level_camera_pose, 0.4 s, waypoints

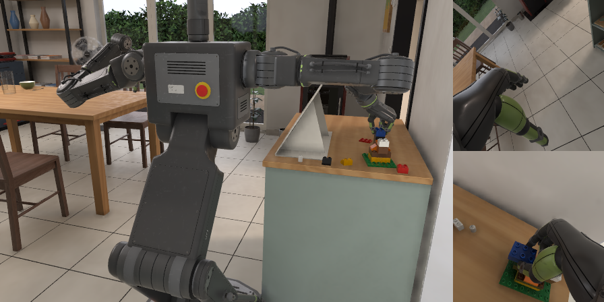R 558 350 1298, 8 94 34, 98 -2 -19, 13, tips 16 28 124, 16 68 126, 6 45 63, -10 43 56, -22 42 51. L -371 238 1631, 0 100 0, -35 0 -94, 96, tips 15 12 123, 21 -106 124, 4 -106 125, -13 -107 122, -28 -104 102. Base. Camera 1265, 0 31 95, 100 0 0
R639588575508594534598498481013t500500500i500500500m500500500r500500500l500500500 L407560658500600500465500406096t500500500i500500500m500500500r500500500l500500500 B500500500

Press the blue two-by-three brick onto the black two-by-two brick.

R640587575507594533598500481013t500498500i501502500 L408559658500600500465500406096
